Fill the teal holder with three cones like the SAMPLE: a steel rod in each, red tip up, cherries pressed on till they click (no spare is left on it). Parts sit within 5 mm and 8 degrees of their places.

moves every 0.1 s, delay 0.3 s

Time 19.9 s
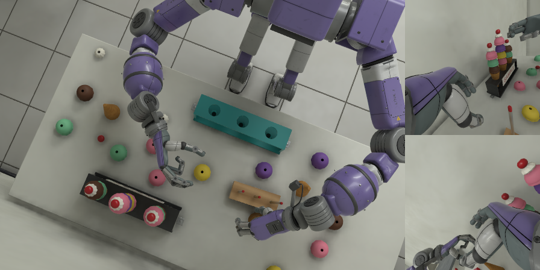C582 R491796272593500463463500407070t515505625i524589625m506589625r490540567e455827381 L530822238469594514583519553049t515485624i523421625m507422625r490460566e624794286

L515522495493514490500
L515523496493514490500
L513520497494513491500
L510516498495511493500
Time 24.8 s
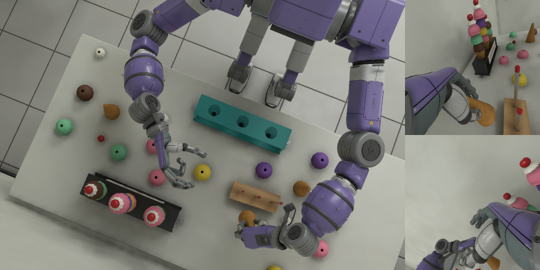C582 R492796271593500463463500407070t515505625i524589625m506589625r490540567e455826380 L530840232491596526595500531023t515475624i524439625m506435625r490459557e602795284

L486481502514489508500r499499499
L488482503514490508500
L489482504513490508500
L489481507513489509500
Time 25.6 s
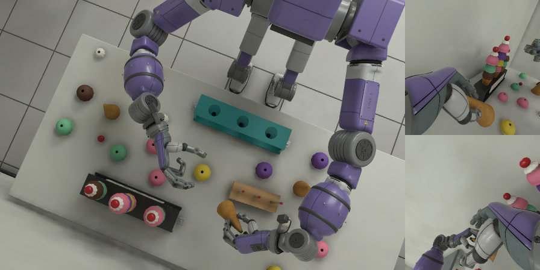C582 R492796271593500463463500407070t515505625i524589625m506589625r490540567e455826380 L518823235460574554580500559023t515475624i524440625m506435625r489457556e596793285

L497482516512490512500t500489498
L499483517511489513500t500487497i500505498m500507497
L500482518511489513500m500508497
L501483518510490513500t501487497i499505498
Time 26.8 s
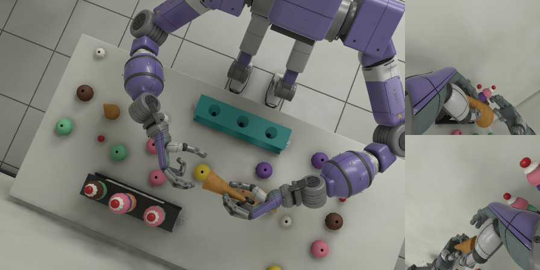C582 R492796271593500463463500407070t515505625i524589625m506589625r490540567e455826380 L515799256411513544545501589022t514474624i524441625m506435625r489457556e631807292

hold
hold
hold
R506504498498501496500
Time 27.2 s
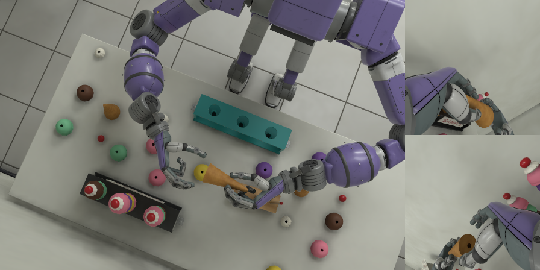C582 R492796271593500463463500407070t515505625i524589625m506589625r490540567e455827380 L515796261407500537537500593022t514474624i524441625m506435625r489457556e638797292

R512509497497502493500
R516510496497502492500 Lt502488498i499503499
R516507496497502493500 Lt502489498m500507497
R516504495
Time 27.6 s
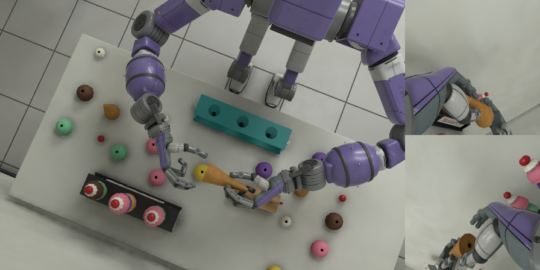C582 R493797270592496462462500408070t515505625i524589625m506589625r490540567e456828380 L515796261407500537537500593022t514474624i524441625m506435625r489457556e638797292

R514501495
R508498497
R503499499
hold
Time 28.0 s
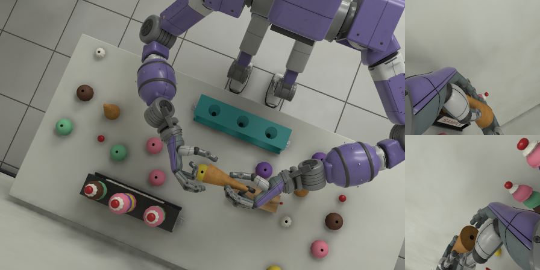C582 R500799268591488460460500408070t515505625i524589625m506589625r490540567e461833379 L515796261407500537537500593022t515475624i523440625m506435625r489457556e638796292

Rt500502500i500497500m500497500
Rt500504500i500495500m500495500
R500500500t500504500i500495500m500495500
Rt500504500i500495500m500495500
Rt500504500i500495500m500495500
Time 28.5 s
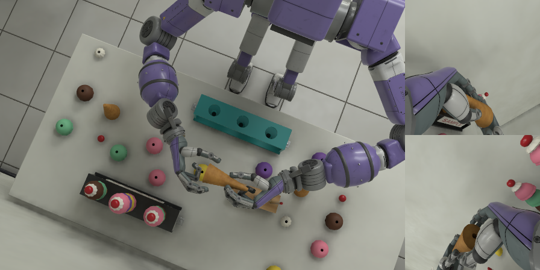C582 R501799268591488460460500408067t515505625i524588625m506588625r490540567e462833378 L515796261407500537537500593022t515475624i523440625m506435625r489457556e638796292

Ri500495500m500495500
Rt500504500i500495500m500495500
Rt500504500i500495500m500495500
Rt500504500i500495500m500495500 Lt500489497i500502499
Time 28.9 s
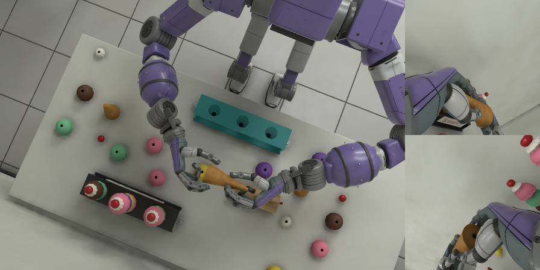C582 R501799268591488460460500408056t515510625i524581625m506581625r490540567e462833378 L515796261407500537537500593022t515475624i523440625m506435625r489457556e638796292

Rt500504500i500495500m500495500
Rt500504500i500495500m501500500
Rt500503500i500499500m500499500r500500499
Rt500507499i500498499m500497499r500500498
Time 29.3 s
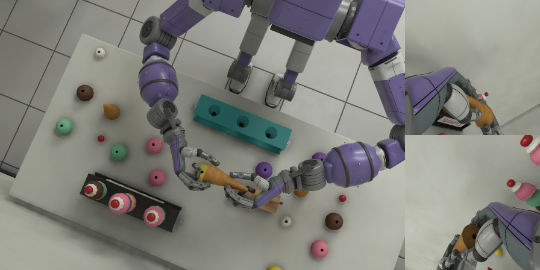C582 R501799268591488460460500408047t515514625i524576625m506576626r490540567e462833378 L515796261407500537537500593022t515475624i524440625m507435625r489457556e638796292

Rt501511498i499496499m500494498r500500497
Rt501511498i499495499m500493498r500500497 Lt500492498m500505498
Rt501512498i499493499m500492498r500500497 Lt500497500i500501500m500502500
Rr500500497 Lt500501500i500499500m500499500
Rr500500497 Lt500501500i500498500
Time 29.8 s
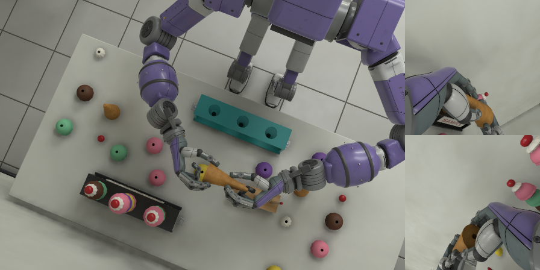C582 R501799268591488460460500408044t515516624i524575625m506576625r490540565e462833378 L515796261407500537537500593022t515474624i524440625m507435625r489457556e638796292

Rr500500497 Lt500501500i500497500m500498500
Lt500502500i500497500m500497500
Rr500501497 Lt500505500i500493500m500494500r500501502
Lt500508500i500488500m500492500r500501505
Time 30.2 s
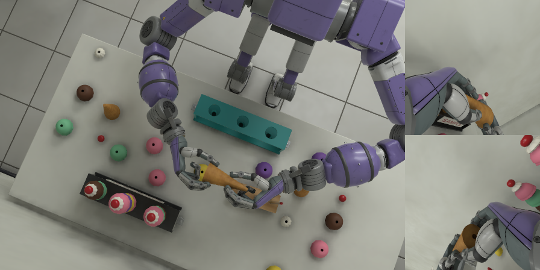C582 R501799268591488460460500408044t515516624i524574625m506575625r490540561e462833378 L515796261407500537537500593025t515477624i524439625m507434625r489457556e638796292

Lt500505500i500489501
Rm500494499r500501499 Lt500502500r501501506
Li500497500m500498500r501501505
Lr501501504
